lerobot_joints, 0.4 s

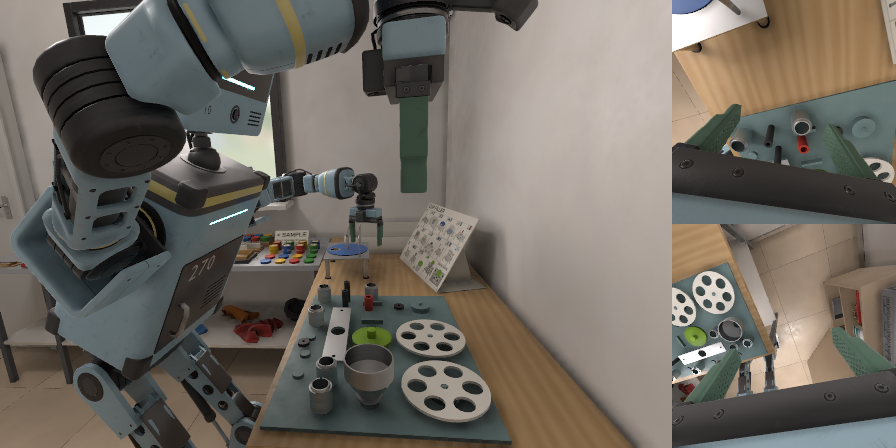R joints 155 34 -103 53 110 -115 20, 569 -348 494, 0 0 -100, 0 -100 0, 110. L joints 133 83 -104 109 -88 91 -88, 421 476 199, -1 0 -100, 92 -39 -1, 99. Torso joints 399. Base. Camera 563 -689 517, -21 96 -21, 98 20 -4
{"right_j1.pos": 154.8, "right_j2.pos": 34.2, "right_j3.pos": -103.1, "right_j4.pos": 53.2, "right_j5.pos": 109.9, "right_j6.pos": -114.9, "right_j7.pos": 19.8, "right_grip.pos": 100, "left_j1.pos": 132.6, "left_j2.pos": 83.4, "left_j3.pos": -103.7, "left_j4.pos": 108.8, "left_j5.pos": -87.9, "left_j6.pos": 91.4, "left_j7.pos": -87.8, "left_grip.pos": 90, "t1.pos": 399.1, "forward.pos": 0.0, "left.pos": 0.0, "turn_left.pos": 0.0}

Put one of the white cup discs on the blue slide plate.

{"right_j1.pos": 154.8, "right_j2.pos": 34.2, "right_j3.pos": -103.2, "right_j4.pos": 53.1, "right_j5.pos": 110.0, "right_j6.pos": -114.8, "right_j7.pos": 19.8, "right_grip.pos": 100, "left_j1.pos": 132.3, "left_j2.pos": 69.2, "left_j3.pos": -110.6, "left_j4.pos": 107.1, "left_j5.pos": -86.9, "left_j6.pos": 82.4, "left_j7.pos": -69.6, "left_grip.pos": 87, "t1.pos": 399.0, "forward.pos": 0.0, "left.pos": 0.0, "turn_left.pos": 0.0}
